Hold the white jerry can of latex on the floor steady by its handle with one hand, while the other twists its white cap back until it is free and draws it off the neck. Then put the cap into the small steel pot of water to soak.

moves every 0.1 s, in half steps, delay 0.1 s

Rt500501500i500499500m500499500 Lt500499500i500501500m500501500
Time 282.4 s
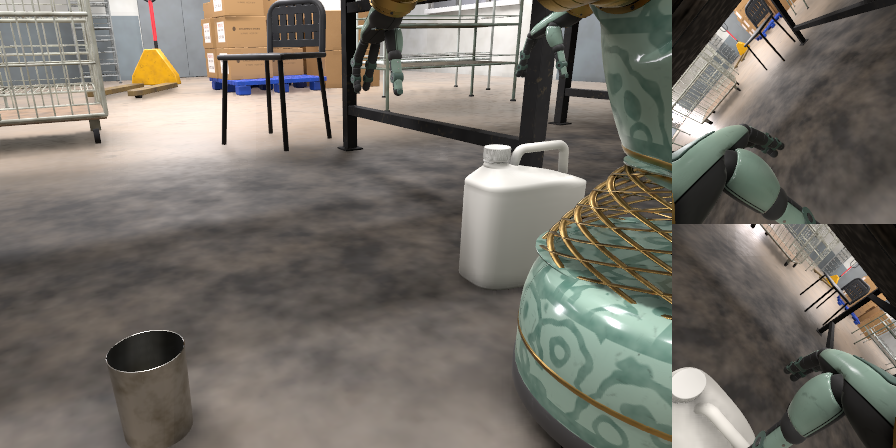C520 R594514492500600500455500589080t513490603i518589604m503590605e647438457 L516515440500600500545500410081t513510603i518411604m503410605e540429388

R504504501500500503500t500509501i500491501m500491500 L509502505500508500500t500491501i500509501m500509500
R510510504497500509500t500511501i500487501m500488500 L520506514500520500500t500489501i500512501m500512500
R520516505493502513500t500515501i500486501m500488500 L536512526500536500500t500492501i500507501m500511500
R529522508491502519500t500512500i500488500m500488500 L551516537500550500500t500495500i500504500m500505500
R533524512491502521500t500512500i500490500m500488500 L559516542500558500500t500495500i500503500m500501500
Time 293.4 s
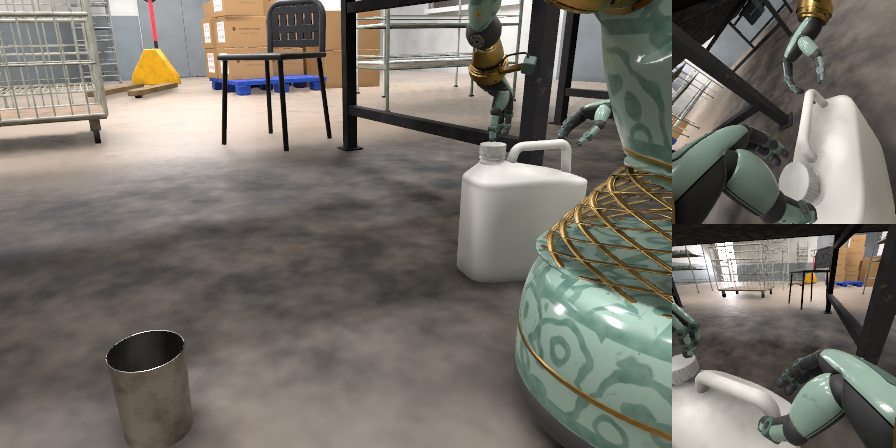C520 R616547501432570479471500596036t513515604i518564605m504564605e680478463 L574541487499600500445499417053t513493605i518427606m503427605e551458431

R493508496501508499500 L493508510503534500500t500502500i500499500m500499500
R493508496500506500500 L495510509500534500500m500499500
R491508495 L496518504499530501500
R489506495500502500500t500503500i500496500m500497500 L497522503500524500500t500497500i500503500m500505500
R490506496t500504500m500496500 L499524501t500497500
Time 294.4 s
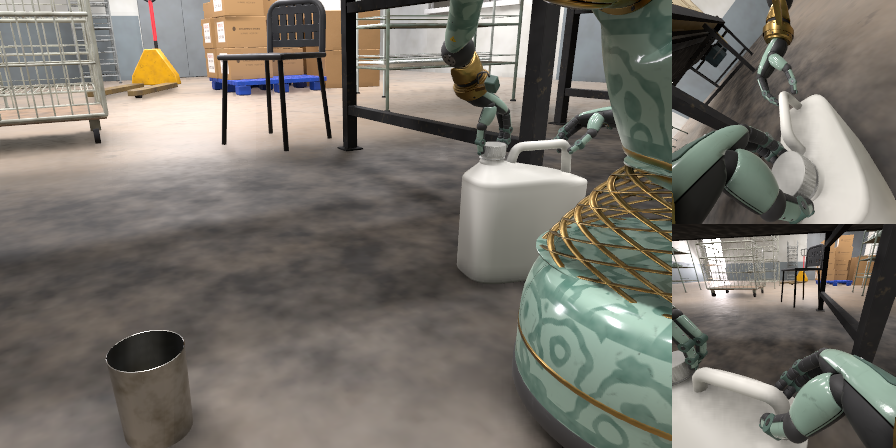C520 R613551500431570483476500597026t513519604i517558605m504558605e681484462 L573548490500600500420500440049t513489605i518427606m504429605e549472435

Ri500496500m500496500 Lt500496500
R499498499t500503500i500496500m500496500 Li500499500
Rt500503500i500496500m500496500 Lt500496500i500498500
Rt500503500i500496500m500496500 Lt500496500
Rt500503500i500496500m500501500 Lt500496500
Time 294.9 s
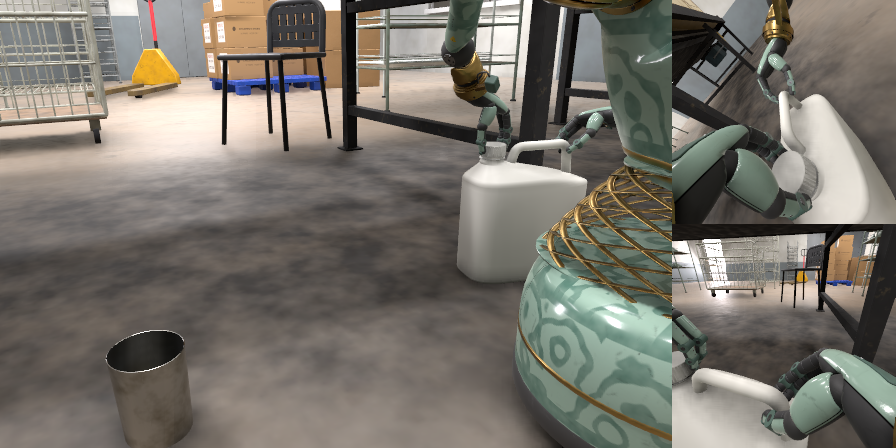C520 R613550501431570483476500597017t513523604i517553605m504553605e681484462 L573548490499600500420499440046t513485605i518425606m504429605e549471435

Rt500503500i500501500m500501500 Lt500497499i500502500m500502500
Rt500504500 Lt500491498i500506500m500504499
Rt500502499i500497499m500498499 L500500497500494500500t501485496i500510500m500506499
Rt500507498i500492498m500496499 L500500497500486500500i500509500m500506499
Rt501513496i500488497m500493498 L501498499500470500500t501485497i500508500m500508499
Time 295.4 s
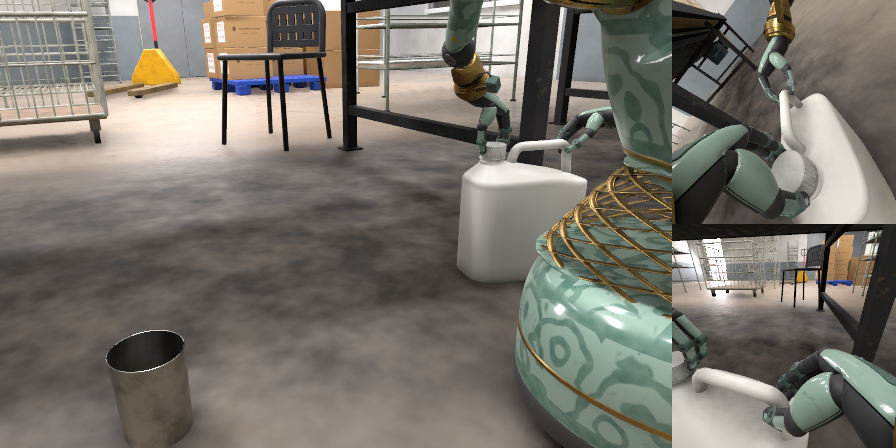C520 R613551501431570483476500597015t513526604i518553605m504554605e681484462 L573548490499600500422499437041t512483604i518428606m504430605e549471435

Rt501514496 L500498500501454499500t502485497
Rm500494498 L500498500503438500500t504484497
Rt501514495i499489496 L499498499501426501500t507484497i498507499
L503498497500422500500
L503498497501422499500t510484496m500505499e528492502
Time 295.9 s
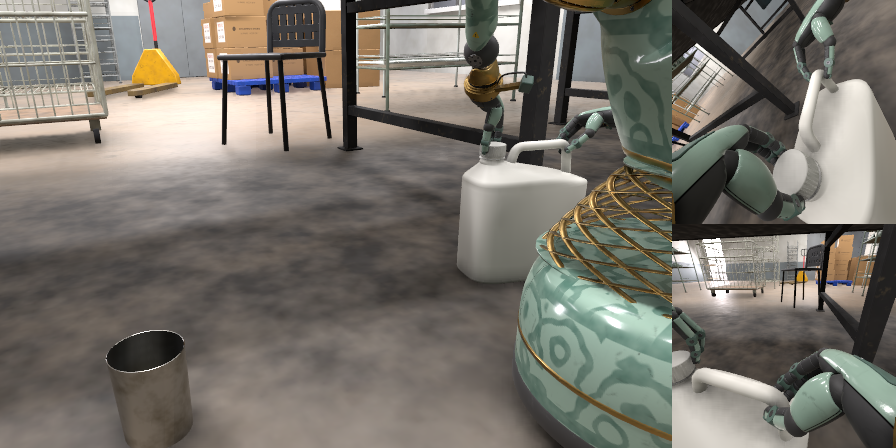C520 R613551501431570483476500597012t513527604i518551605m503552605e681484462 L572548490499600500464500407038t507482604i519429606m504433605e550465433

L506498497501422499500t512484497m500502500e513506504
L507498496499422499500t515484497e503522508
L510498495499422499500t516485497i499504500m500501500e502540513
L513500498501422499500i499504500e505552513
L514500500501424499500t510491498i500503500e513562512
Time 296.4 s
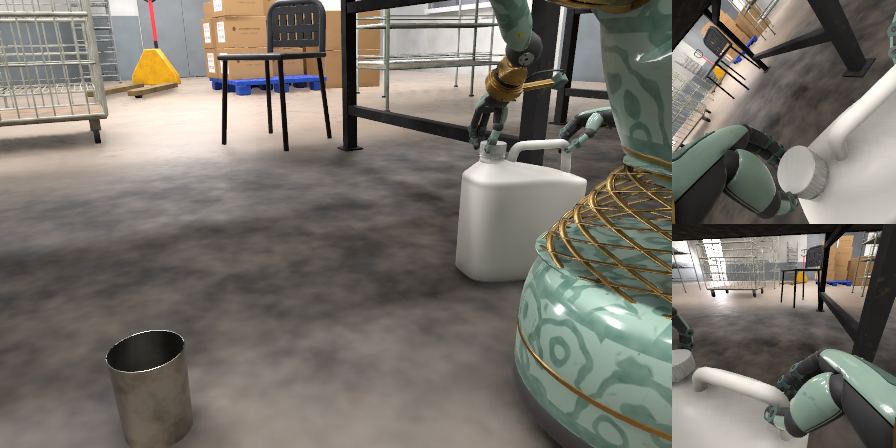C520 R613551501431571483477500597012t513527604i518551605m503552605e681484462 L571547490498600500535501406027t504475602i517433605m504436605e552467434

L514500500501424496500t510489498i500509499m500506499e526568513
L514500500501426496500e537570510
Rt502509497i500491497m500495498 L510500498501434499500e544566503
Rt501503499i500497499m500498499 L508500497501460499500t508507504i500503500m500497501e537538502
Rt500499500i500501500m500501500 Lt504525506i500493501m500486502e521512501
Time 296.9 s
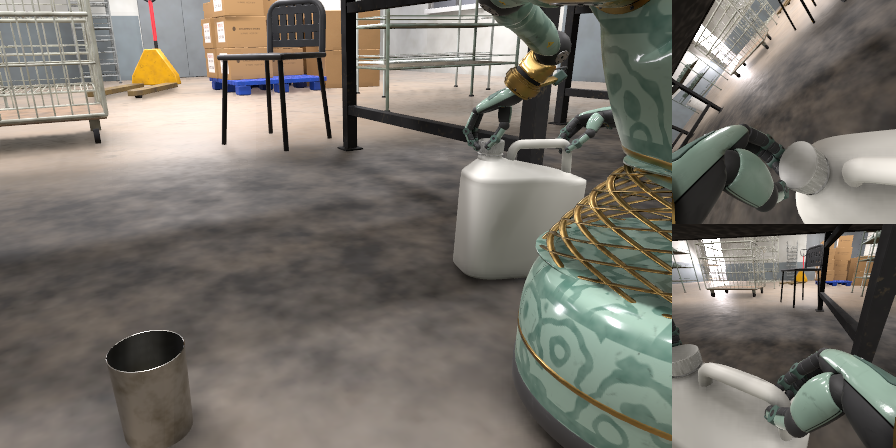C520 R613551501431570483477500597012t513527603i518551606m503552605e681484462 L572547490499600500584501446010t504461599i517435605m504442604e558483437

Rt499498500i500502500m500502500 L507498498500498500500t507537506i500488500m500480502
Rt499497500i500502500m500503500 L506498500t507534502i501491499m500483500
Rt499496500i500502499m500504499 Lt505520499
Rt500487501i499512499m500512500 Lt503508499i502499500
R497498497i499513499
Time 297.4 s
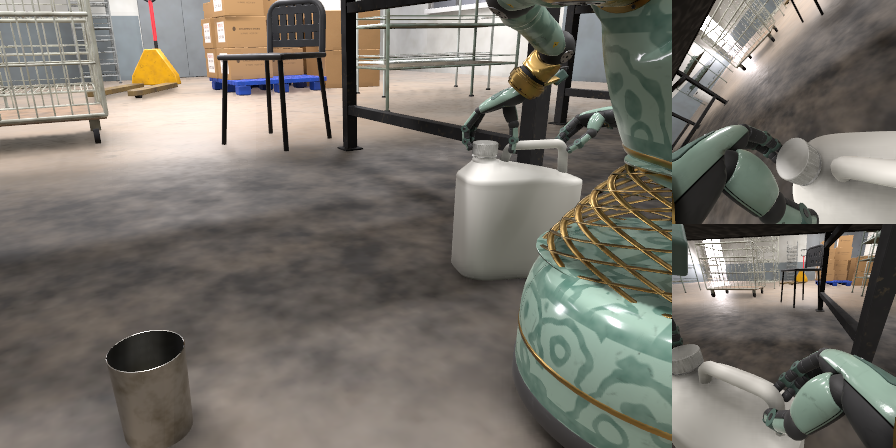C520 R613550501431570483477500597021t512523604i518557606m503557605e681484462 L573547490499600500586501449067t512500604i517418605m504421605e560484437

Ri499510499m500508500
Ri500503500 Li501502500
Rt500498500i500499500 Li501502500
Li500502500
Li500502500
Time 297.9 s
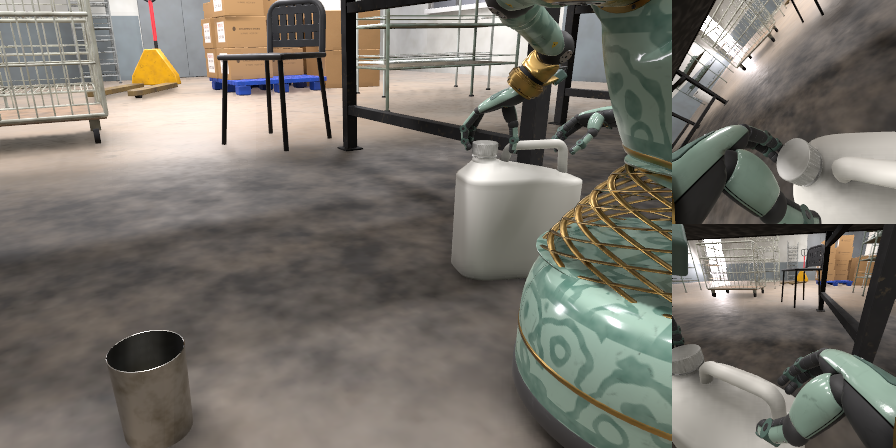C520 R613550501431570483476500597042t513513604i517568605m503567605e681484462 L573547490499600500586501449068t513501605i518419605m504421605e560484437

L503496497
R501496499 L503492497501502499500i500502501
R504492498 L501484499501508499500
R508488500 L500476500500514500500i500504501
R513482501 L499468499500524500500
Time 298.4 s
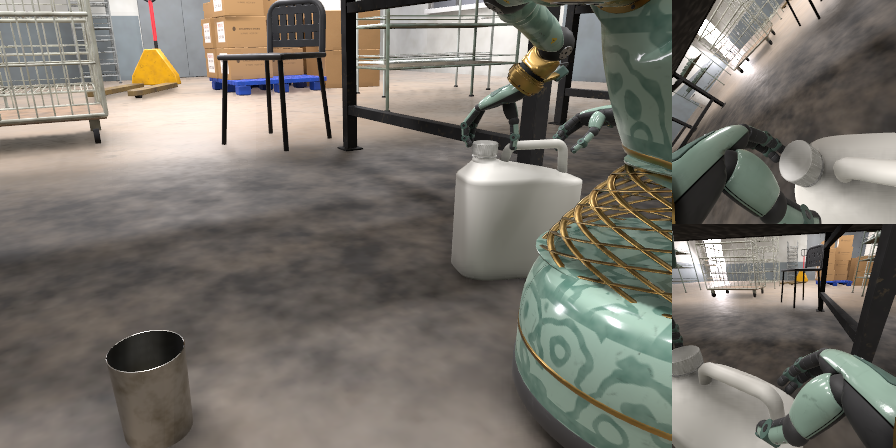C520 R614550501431570483476500597042t512512604i517567605m503567605e682484461 L573545490500600500584501445069t513501605i518418605m504421605e559482437

R517478502 L500468497500536500500t500496500i500501500m500504500
R517480502 L500480497500554500500i500501500m500502500
R514484502 L499494499500572500500t500497500i500502500m500503501
R507490501 L499500499500590500500t500496500i500503500m500502500
R503496500 L500500497499600501500t500489500i500507500m500505500e427496478
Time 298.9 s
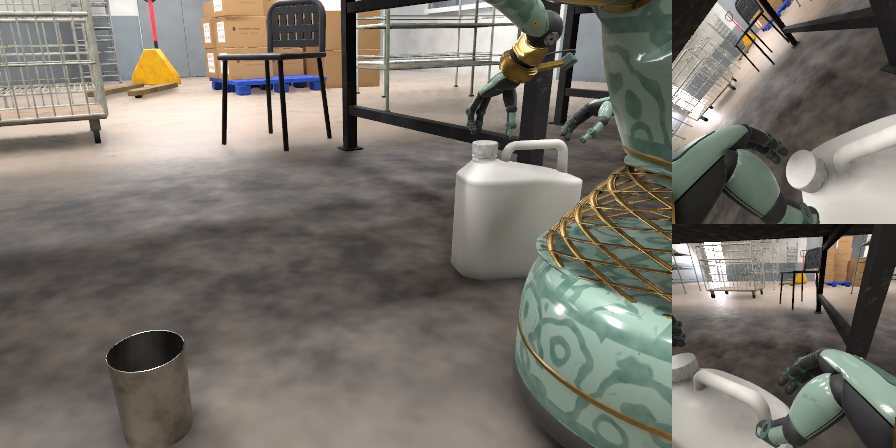C520 R618545502431570483476500597042t512512604i517567605m503567605e685481458 L573540490499600500547501412062t513497605i518423606m504423605e548474435

R501498499 L500500497499604501500t500498500i500501500m500501500
L500500497497604500500t500503500
L499498499499588499500
L499498501501570499500
L501498501503558500500e477546492
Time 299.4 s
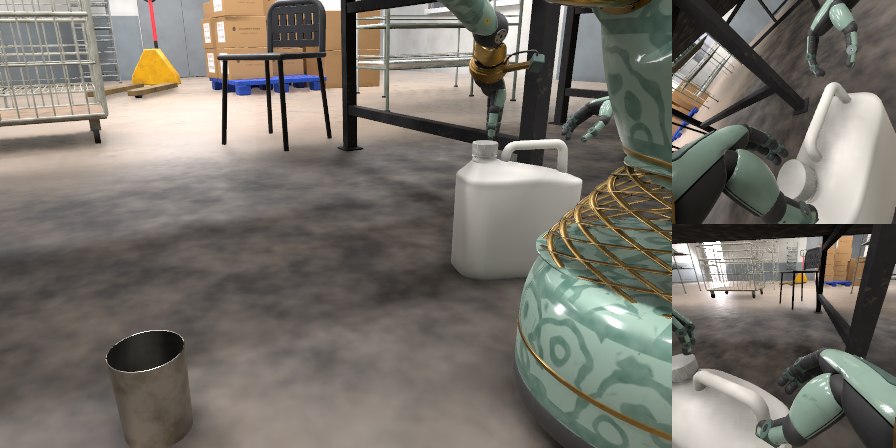C520 R618545502431570483476500597042t512512604i517567605m503567605e684480458 L573540490499600499461499408059t513496605i518425606m504425605e532473430

L500500500501534501500
L497502497500512500500
L500500497
hold
hold
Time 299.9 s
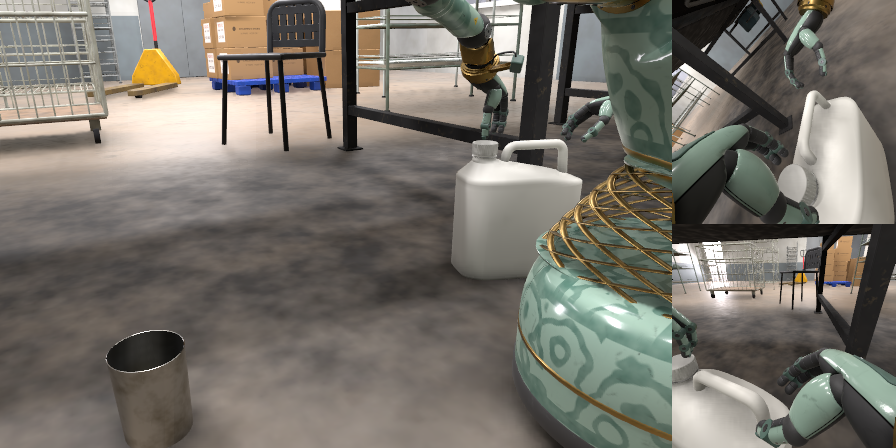C520 R618545502431570483476500597042t512512604i517567605m503567605e684480458 L573540490500600500443500418060t513497605i518424606m504425605e529480429

hold
hold
hold
R501498499
hold
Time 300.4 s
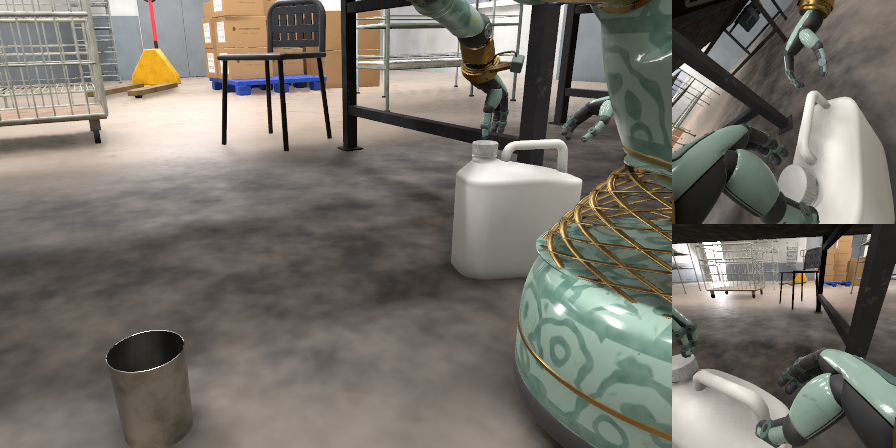C520 R618545502431570483476500597042t512512604i517567605m503567605e684480458 L573540490500600500443500418060t513497605i518424606m504425605e529480429

hold
R500498497
hold
hold
Re485486513
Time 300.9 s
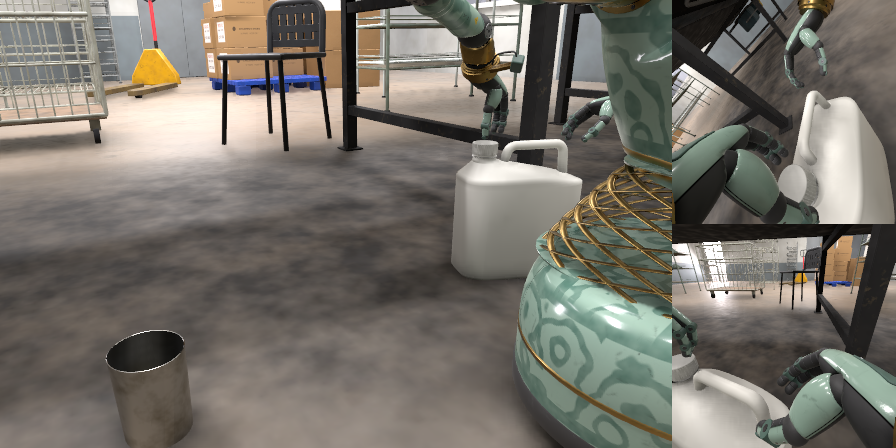C520 R618545502431570483476500597042t512512604i517567605m503567605e685480458 L573540490499600500443500418060t513497605i518424606m504425605e529480429

Re478474520
Re472470523
Re467470526
Re460468528
R499500499t500502500i500498500m500498500e451468531
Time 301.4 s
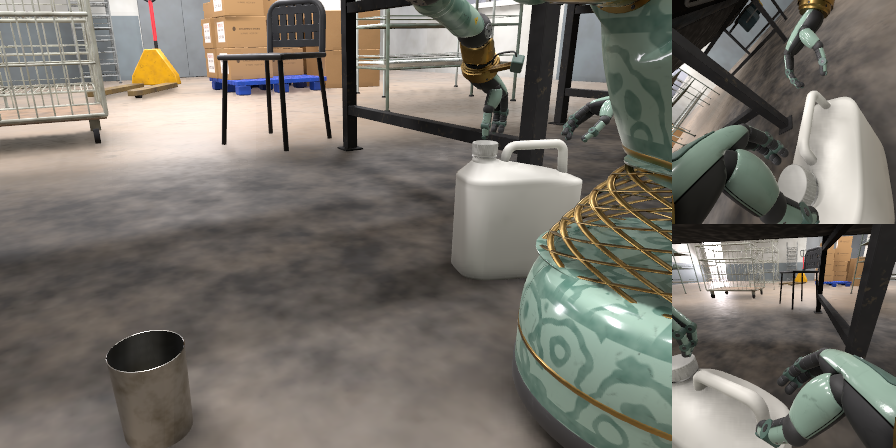C520 R618545502431570483476500597042t512512604i517567605m503567605e680474463 L573540490499600500443500418060t513497605i518424606m504425605e529479429

R490504496501504499500t500505500i500497500e465486522 L496502507500492500500
R480508495501508499500t500502500i500498500e482506513 L493508519500484500500
R473514494500510500500t500505500i500497500m500498500e485516513 L492520520501476499500
R469520492500512500500t500503500i500497500m500497500 L493532516501472499500t500497500i500502500m500503500
R474520492t500504500i500495500m500495500 L497532509500482500500t500496500i500504500m500505500
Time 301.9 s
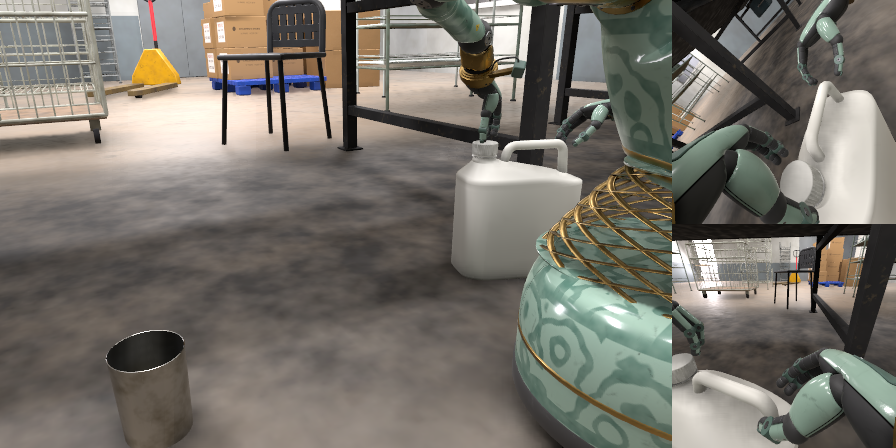C520 R614547501430571488482500598035t513516605i517564605m503565605e672471468 L572543494500600500455500411060t513497605i518424606m504425605e531480430

R483518495500504500500t500504500i500495500m500495500 L499526501500494500500t500496500
R491510497t500504500i500496500m500495500 L499514499t500496500i500504500m500505500
R496502499t500504500i500496500m500495500 L500506497t500496500i500504500m500505500
R499498499t500504500i500496500m500495500 Lt500496500i500504500m500505500
Rt500504500i500496500m500495500 Lt499496500i500504500m500505500
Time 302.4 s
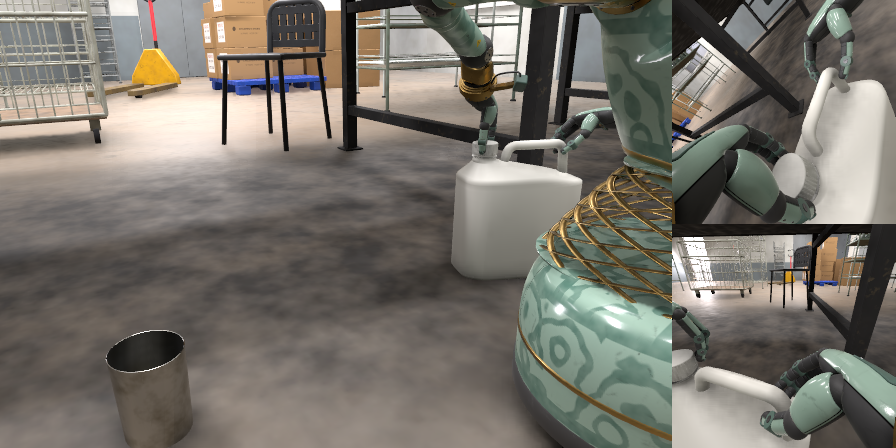C520 R610551501430571490485500599023t513522605i517557605m503557605e667473471 L571548495500600500459500409048t513492605i518430606m504432605e534483431

Rt500504500i500495500m500495500 Lt499496500i500505500m499500500
Rt500504500i500495500m500495500 Lt500496500i500500499
Rt500505500i500495500m500495500 Lt500499500i500501500m500502500
Rt500505500i500495500m501500500 Lt501493499i500505499m500505499
Rt500503499i500498499m500498499 Lt501487498i500510499m501507498
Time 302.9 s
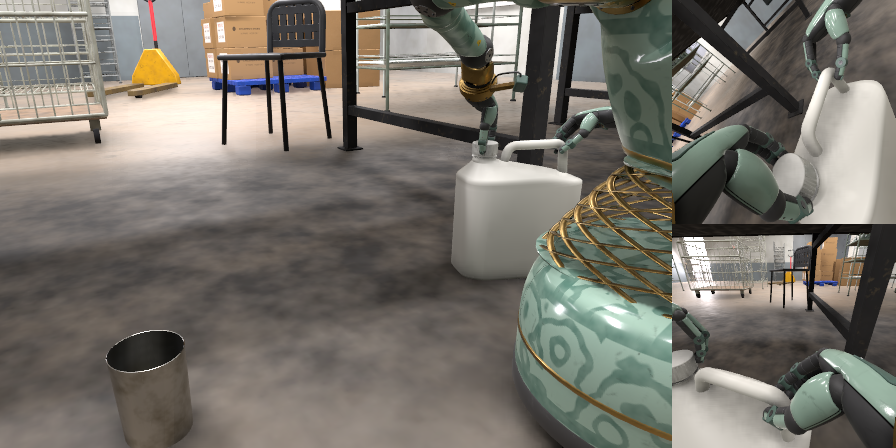C520 R610551501430571490485500599013t513526605i517552606m503552606e667473471 L571548495500600500459500409044t513489605i518431605m503432606e534483431

Rt501508497i500495498m500496498 Lt501484497i499512498m500507498
Rt501515494i500490496m500493497 Lt501482496i499513498m500508498
Rt503527487i499482492m501489495 L500498497500498500500t502470491i499521496m500512497
Rt505536479i499475487m501485493 L500498497500496500500t503461486i499527493m501516496
Rt505536479m501485493 L499498499501494501500t503461485i499527492m501516495
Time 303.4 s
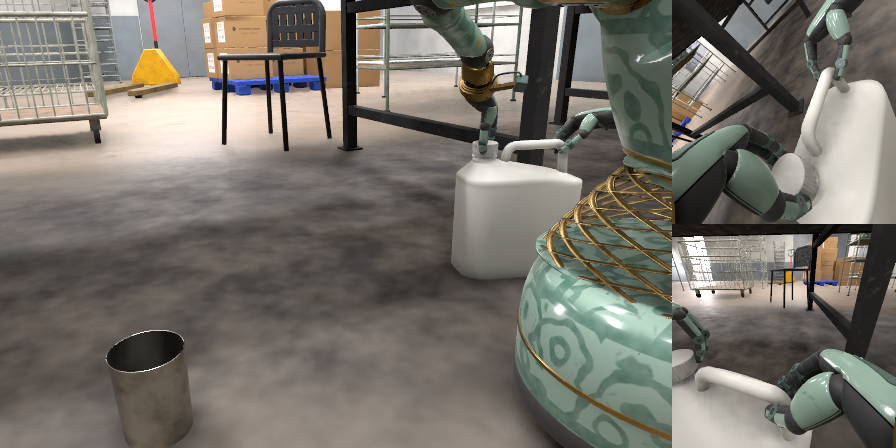C520 R610551501430571489485500599008t513529604i516550605m504551605e667473471 L571548495500600500460500408040t513486604i518434605m503434605e534483431

Ri501476487 L499498499501492501500t504460484i499529491m501518495
Rm500485493 L499498499500488500500t504459483e503502503
L499498499500482500500
L499498499500470500500
L499498499501460499500
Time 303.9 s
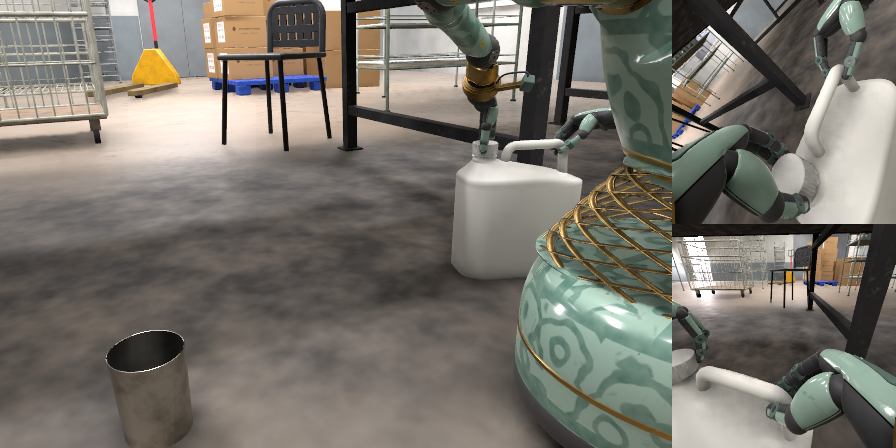C520 R610551500430571490485500599007t512530603i517549604m502551605e667473471 L572548495500600500471500404039t510486604i520435605m503434605e534482432

L497498497501448501500e516502507
L496498499501438501500t512459483m500519494
L494498500500434500500t516460483
L493496499500432500500t521460483
R506496500 L491496497499430501500
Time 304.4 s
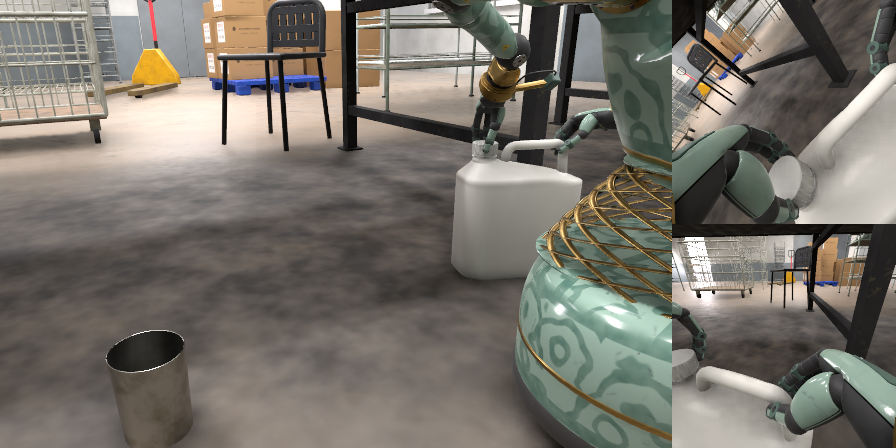C520 R610551501430571490485500599007t512530604i517549604m502551605e666473471 L573548495501600500520500402036t500484603i523438605m505433606e540481434

L493496496499430501500t523459483i494526491m499520494
L497498497500430500500
R503496500 L501498499500434500500t508458482m501516495
L501498499500444500500
Rt505529485i500480491m502487494 L506498500503456500500t501464488i498523494m501510497e552536500
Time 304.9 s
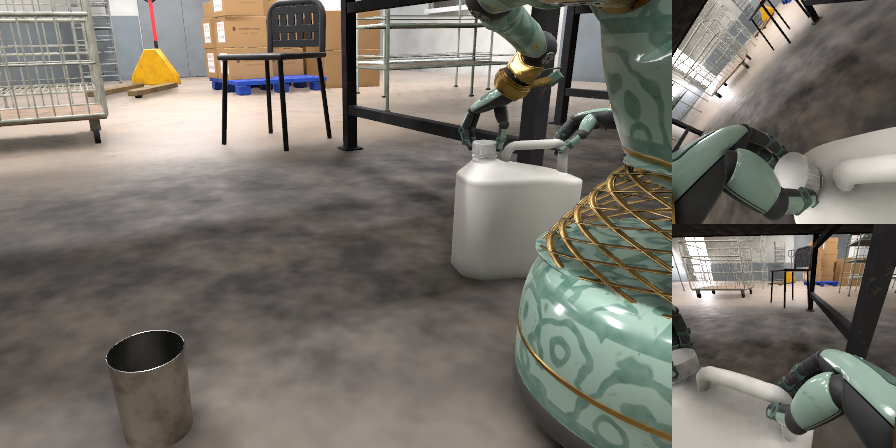C520 R610551500430571490485500599007t512530603i516549604m501551605e666473471 L571548494500600499573500432038t520487605i518435605m502438605e554484436

R506496500t502512496i500492497m501495498 L504498501503474500500t500486498i499509499m500504499
Rt500499500i500501500m500501500 Lt501501500i501500500m501500500
Rt499499500i499502500m500502500 Lt502503500i501499500m501499500
Rt499499499i500503500m499503500 L504498498t503503500i501498500m501498500
Rt499499499i500504500m499504500 Lt502504500i500497500m500498500
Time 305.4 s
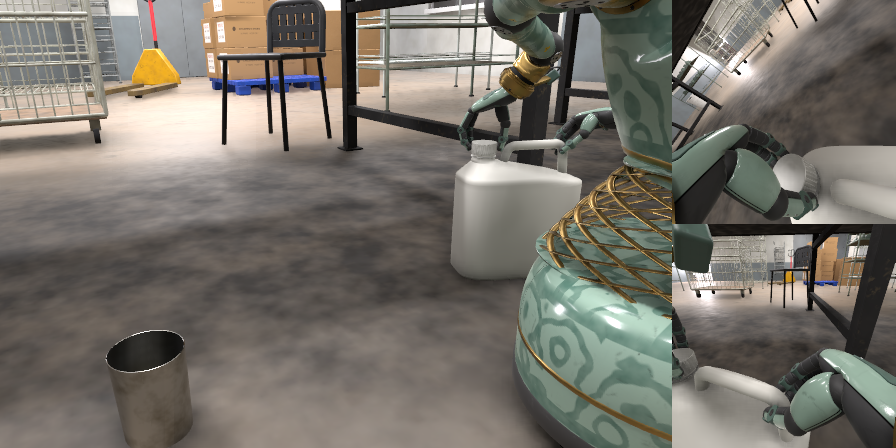C520 R611551500430571490485500599014t513526605i516552605m502553605e667473471 L571548495500600500583500445043t519489605i519432606m502434606e560489436

Rt499490499i500512500m500510500 Lt498510499i499489500m501492499
Rt500485500i501514501m501513500 Lt495513499i499482499m502485498
Rt500485500m502510500 Lt494510500i499488500m502484498
Rt501493500i501505500 Lt495505500i499498499m501493499
Rt500499500 Lt497501500i500504500m500500501
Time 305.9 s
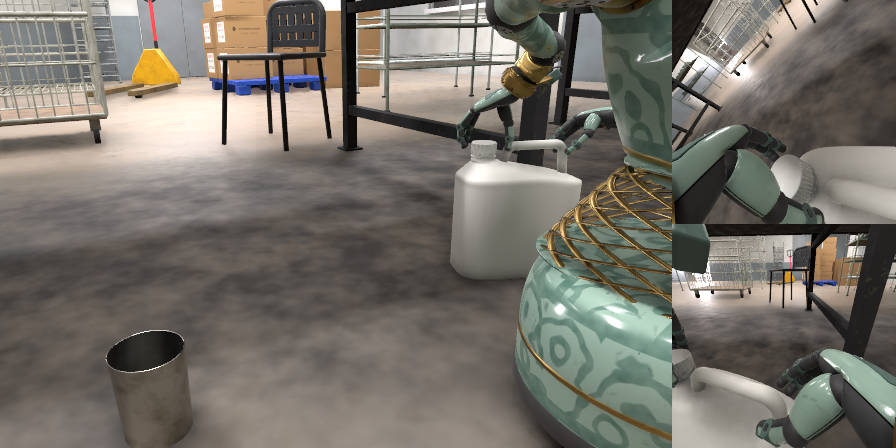C520 R611551501430571490485500599042t512511604i517566606m502566606e667473471 L572547495500600501583500444073t516502604i518416605m503417604e561489436

Lt498499500m500504501
Li500501500
Rt500501500 L496498496
R499496499 L497494497
R506492500 L499484499500506500500
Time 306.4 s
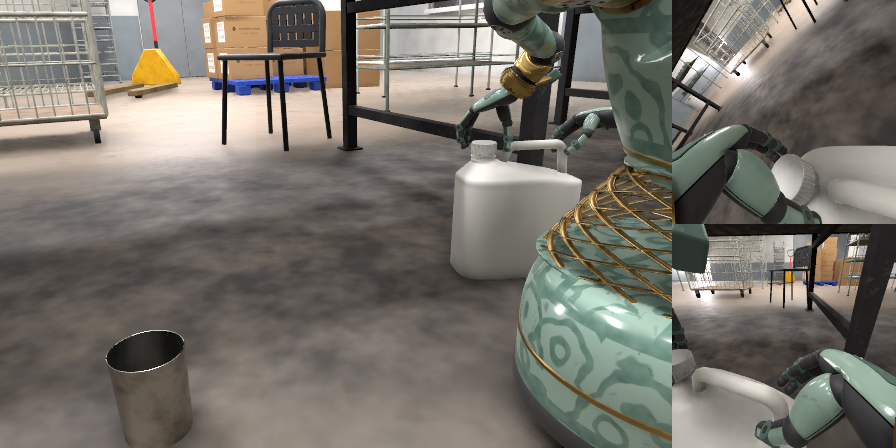C520 R611551501430571490485500599042t513511604i517566605m503567606e667473471 L571547495500600500583500444069t513501604i518420605m503420605e560488436

R508490500 L500474497500512500500
R513484501 L498468496507520498500
R518478501 L498468496514524497500
R520478502 L498474496521520495500
R516482501 L498482496522518494500t500496500i500503500m500503500
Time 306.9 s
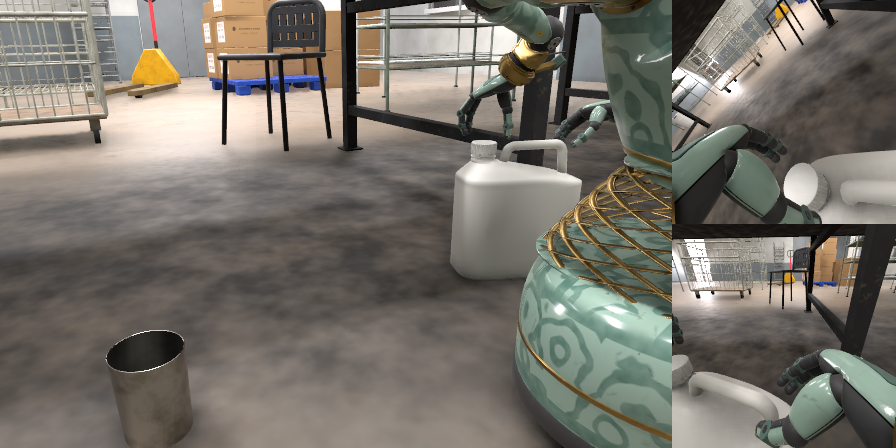C520 R614547501430571490485500599042t513512604i517566605m503567606e671471469 L571540495502600508574504432068t513501604i518420605m503420605e552482436

R508490500 L498490496517538500500t500491501i500506501
L500496497510564507500t500497500i500502500m500502500e446490485
R501498499 L500498497505578513500t500489500i500507500m500504500
L499500499503582514500t501477497i500515499m500508499
L499500499503584514500t499502500i500499500m500501500
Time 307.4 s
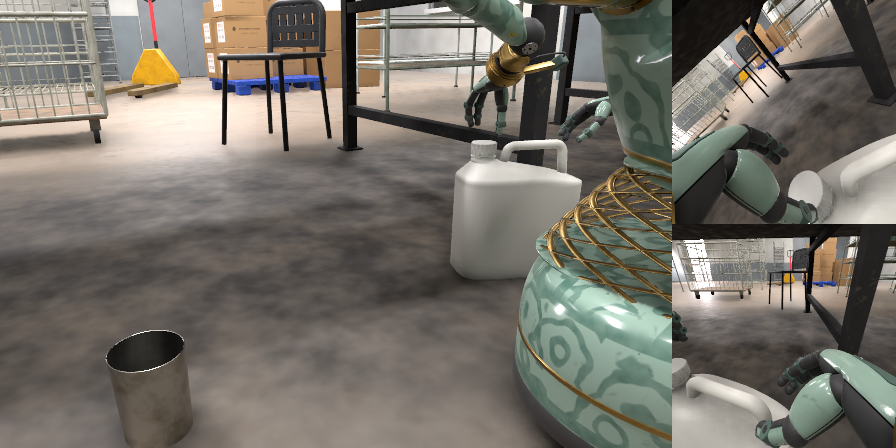C520 R616545501430571490485500599042t513512604i517566605m503567606e673469466 L571538494505598517531514406054t513493605i518427606m503424605e537478433

L499500499505584513500i500495500
L500500497505582513500e481482488
Re503506500 L504502496502582513500
L504502498505568510500
L499494504507552507500e591442520
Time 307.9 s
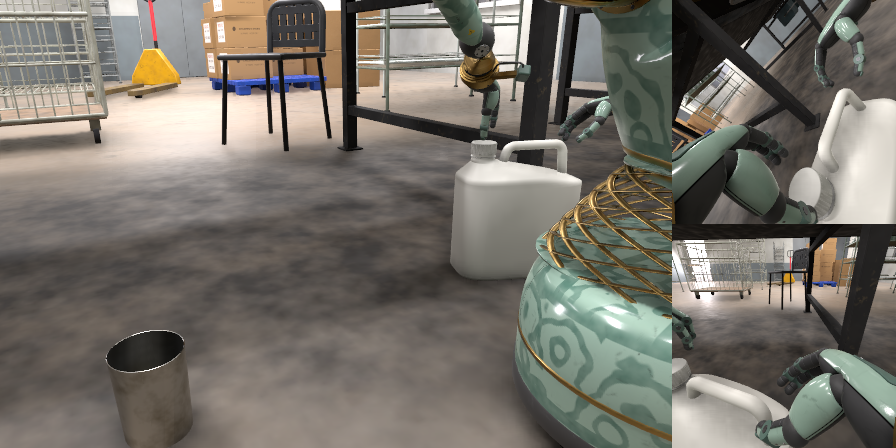C520 R616545501430571490485500599042t513512604i517566605m503567606e674470466 L572539494505599515455516412059t512496605i518425606m503425605e532471429

L499494501504546507500
L500496497500544508500
L500502497493534507500
L501506499482522508500
L501508499478516509500e530536515
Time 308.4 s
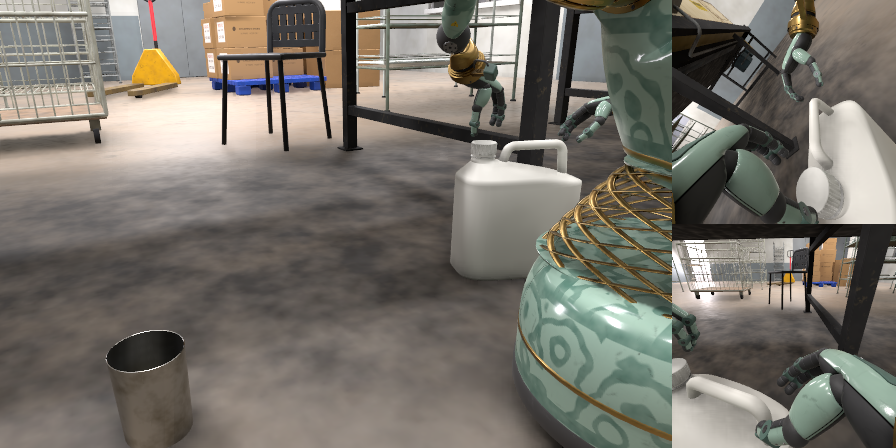C520 R616545501430571490485500599042t513512604i517566605m503567606e674470466 L571538495504599513425511435060t512497605i518425606m503425605e549464433

L503510497479514508500
hold
L500502497496502502500
hold
hold
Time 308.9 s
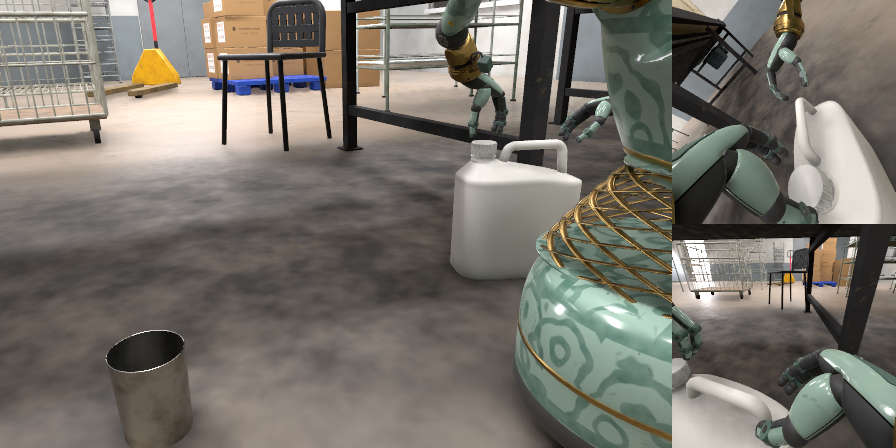C520 R616545501430571490485500599042t513512604i517566605m503567606e674470466 L571540495500600500419500441060t512497605i518425606m503425605e554471435

R493504496m501499500 L500508497t501498500i500502500m500502500
R486510492t500506500i500496500m501497500 L497516497t501496500
R479518491500502500500t500502500i500498500m500498500 L496524496t500499500e487524505
R476522491t500507499i500495499m500497499 L498528496t500496500i500503500m500502500e480526501
R479520494t500502500i500497500m500496500 L500526497t500489500i500507500m500505500e486526500
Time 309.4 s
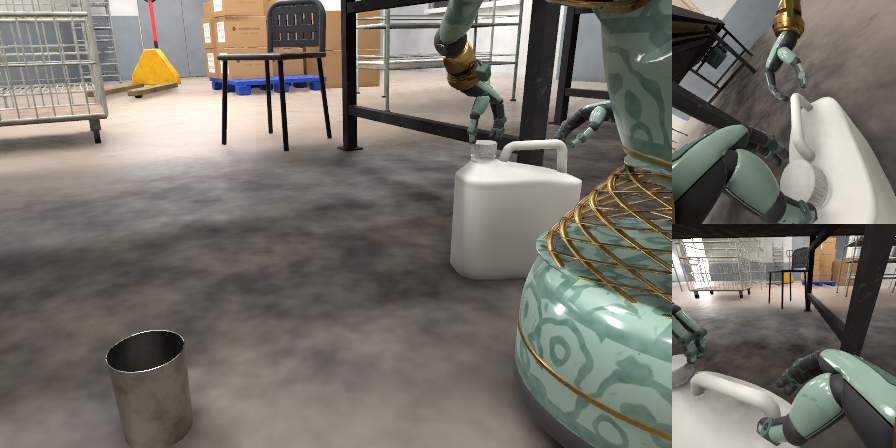C520 R613548500430571490486500599037t513515604i517564605m503565606e671471469 L571544494500600500419500441056t513495605i518427606m503426605e552473436

R484514496t500504500i500495500m500495500 L500518497t500497500i500504500m500505500e494520500
Rm500495500 L500508497t500497500i500504500m500505500e500512500
Rt500503501i500496500m500495500 Lt500502500i500505500m500505500e501508501
Rt500503500i500496500m500495500 Lm500505500
Rt500504500i500496500m500495500 Li500499500m500502500
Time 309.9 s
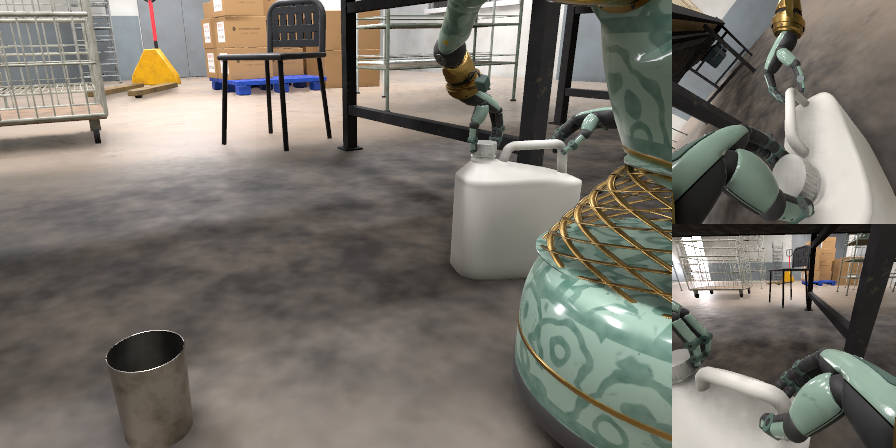C520 R610551500430571490486500599026t513519604i517558605m504558605e667473471 L571548494500600500419500441045t513490605i518433606m503433605e550477436

Rt500505500i500496500m500495500 Lt500493499i500504499m500502499
Ri500496500m500495500 Lt501484497i500510498m500505498
Rt500504500i500496500m500495500 Lt501478496i499514498m500507498
Rt500504500i500495500m500500499
Rt500504500i500495500 Lt501478495i499516497m500510498
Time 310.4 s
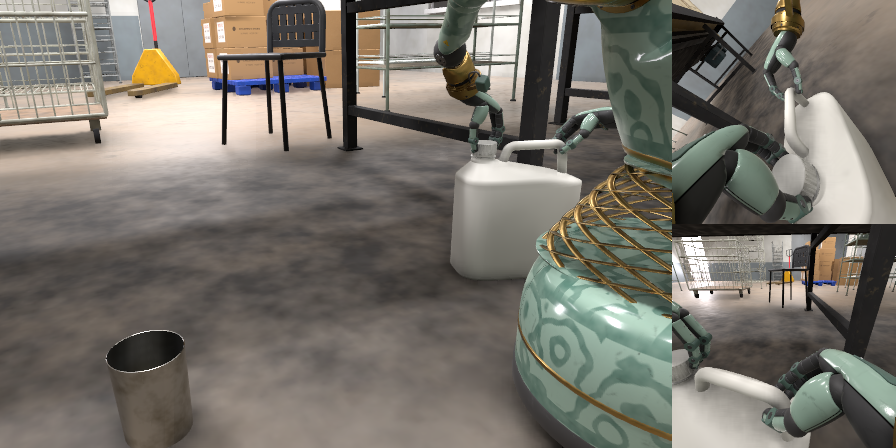C520 R610551500430571490486500599015t513525604i517553605m503553606e667473471 L571548494500600500419500441041t513487604i518434605m503434605e550477436

Rt500504500i500501500m500501499
Rt500505498i500495498m500496499
Rt501513495i500490496m500492498 Le492508500
Rt502519492i499484494m500490497 Le479510496
Le477514498
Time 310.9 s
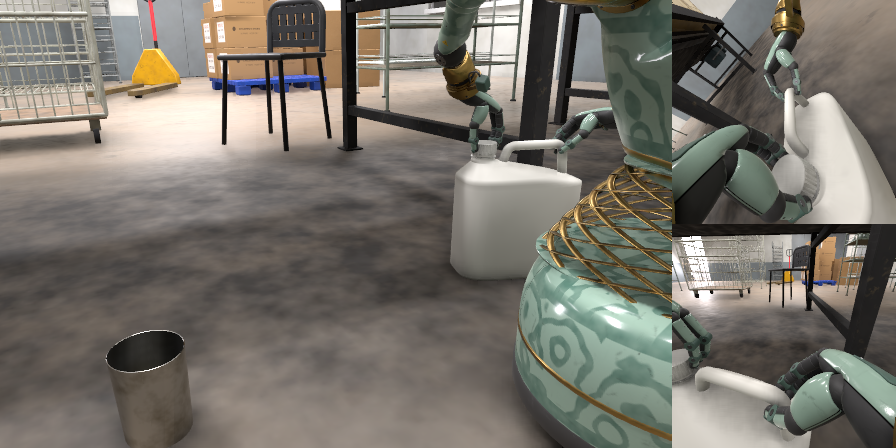C520 R610551500430571490486500599011t513528604i518551605m503552605e667473471 L571548494500600500419500441040t513487604i518434605m503434605e550477436

Le476518496
Rt502518493i500487495 Le477518495
Le483516495
Le481522496
Le481524496
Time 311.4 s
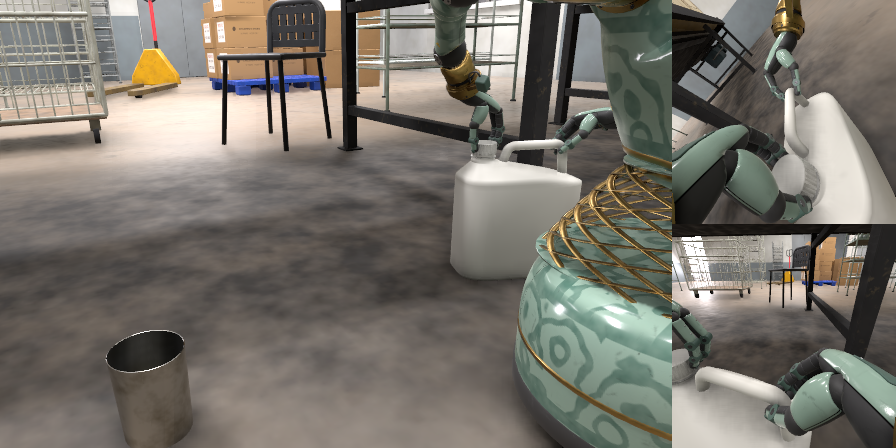C520 R610551500430571490486500599010t513528604i517550605m503552605e667473471 L571548494500600500419500441040t513487604i518434605m503434605e543480435

Re500502500 Le486524495
Le489526495
Le488528492
Le493530496
Le496530496
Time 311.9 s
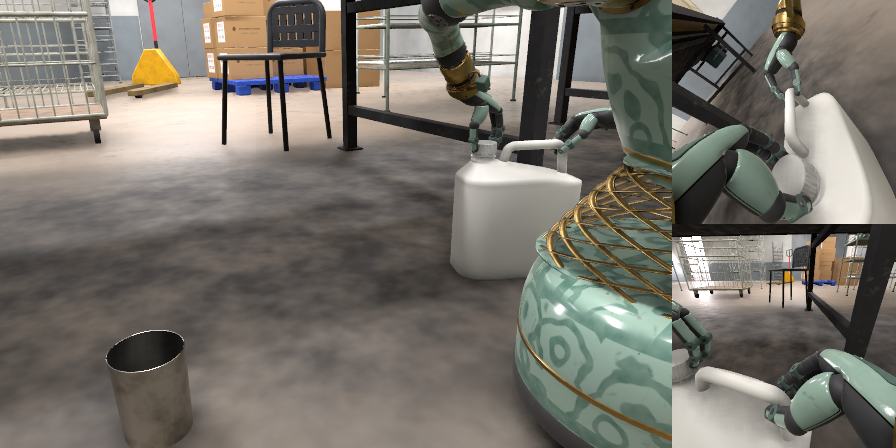C520 R610551500430571490486500599010t513528604i518550605m503552605e667473471 L571548494500600500419500441040t513487604i518434605m503434605e538486433

Le497532494
Le498534493
L499498499501498501500e501528496
L499498499501492501500e497516494
L500498497500484500500e491504495
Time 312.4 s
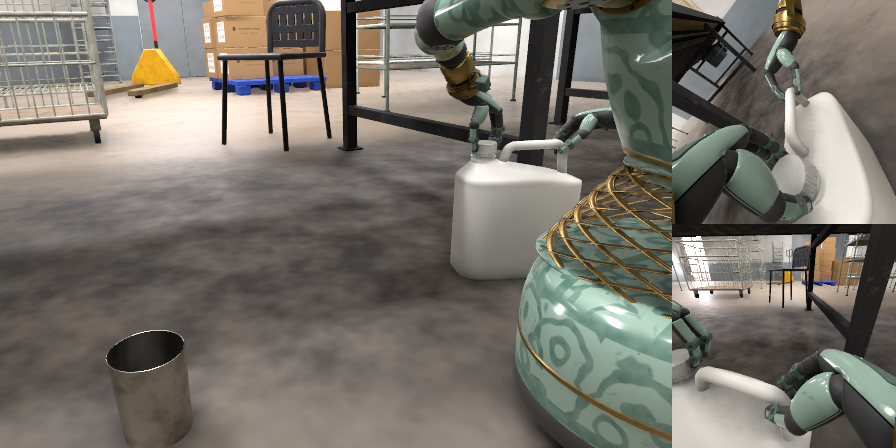C520 R610551500430571490486500599010t513528604i518550605m503552605e667473471 L571548494500600500420500440040t513487604i518434605m503434605e537493431

L500498497501472499500
L499498499501458501500
L499498499501442501500
L498498496500434500500
L498500496499432499500
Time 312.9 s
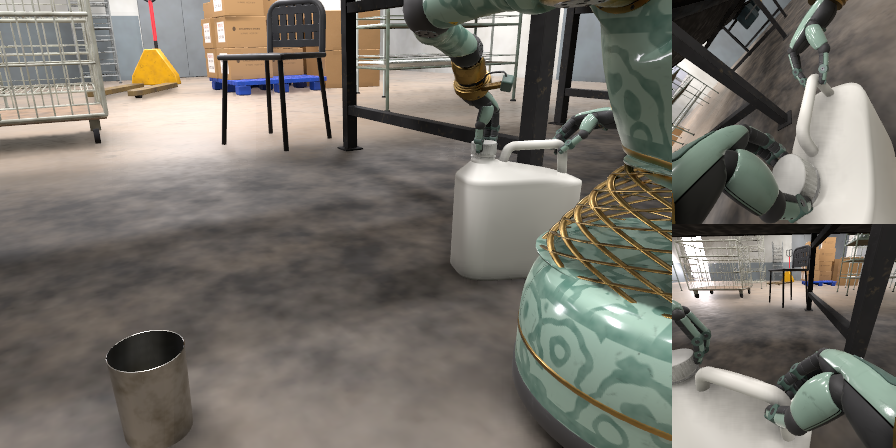C520 R610551500430571490486500599010t513528604i518550605m503552605e667473471 L571548494499600500448500414040t513487604i518434605m503435605e532489430

L498500496500430500500e517484511
L498498496501430501500t500479496m501509498
L498498496500430500500
L498498496500430500500
L498498496500430500500
